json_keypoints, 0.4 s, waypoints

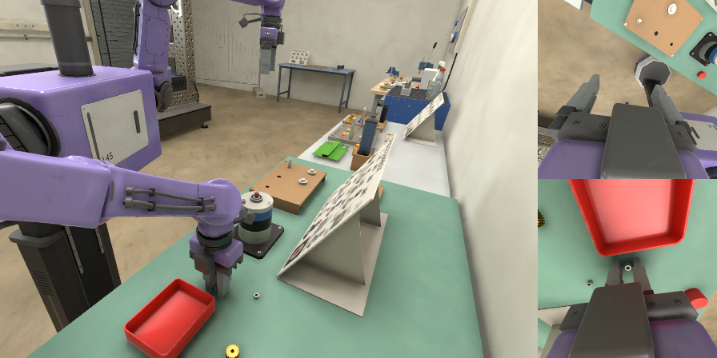R 415 -163 13, 0 0 -100, -95 31 0, 22. L 392 436 384, 0 0 -100, 0 -100 0, 94. Base. Camera 562 -557 488, -12 88 -46, 98 17 7
{"right": {"points": [414.2, -163.7, 133.1, 434.5, -169.7, 13.1, 394.5, -156.7, 13.0]}, "left": {"points": [392.6, 436.2, 504.4, 392.5, 379.2, 384.4, 392.5, 493.2, 384.4]}, "base": [0.0, 0.0, 0.000]}

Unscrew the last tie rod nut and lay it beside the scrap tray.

{"right": {"points": [415.2, -148.2, 194.4, 434.7, -155.2, 74.4, 395.5, -140.2, 74.5]}, "left": {"points": [392.2, 436.7, 504.4, 392.2, 379.6, 384.4, 392.2, 493.6, 384.4]}, "base": [0.1, 0.0, 0.000]}
